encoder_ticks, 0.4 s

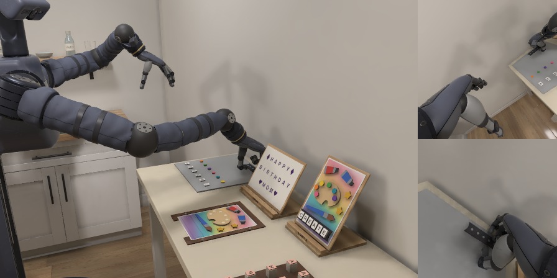R joints 65 19 -62 54 42 -57 31, 751 -166 12, 2 0 -100, 100 5 2, 21, tips 17 22 107, 17 73 108, 7 43 74, -10 40 66, -21 39 60. L joints 98 49 -71 120 72 -96 67, 498 168 280, 0 0 -100, -100 0 0, 96, tips 15 12 123, 21 -106 124, 4 -106 125, -13 -107 122, -28 -104 102. Torso joints 634. Camera 254 -1282 495, 28 91 -29, 95 -30 -4
2791,2269,1345,2659,2520,1403,2399,21,17,22,107,17,73,108,7,43,74,-10,40,66,-21,39,60,3158,2601,1239,3413,2862,956,2812,96,15,12,123,21,-106,124,4,-106,125,-13,-107,122,-28,-104,102,634

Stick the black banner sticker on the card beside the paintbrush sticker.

2783,2264,1344,2647,2516,1417,2398,21,16,22,107,16,73,108,7,44,74,-10,40,66,-22,39,59,3158,2601,1239,3412,2862,956,2812,96,15,12,123,21,-106,124,4,-106,125,-13,-107,122,-28,-104,102,634
